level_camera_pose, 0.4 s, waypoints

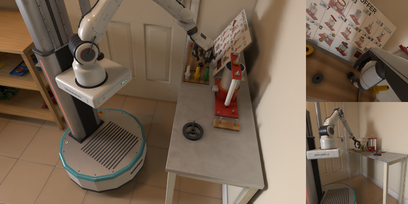R 305 791 1151, 0 100 0, 94 0 -34, 33, tips 22 41 175, 34 95 178, 9 95 177, -14 57 92, -30 56 83. Base. Camera 1594, -1 71 70, 100 1 0
R576698538500600500594500466033t500500500i500500500m500500500r500500500l500500500 B500500500

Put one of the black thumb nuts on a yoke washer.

R576698538500600500594500466041t499494501i500503500m500503501r499500502l500500502
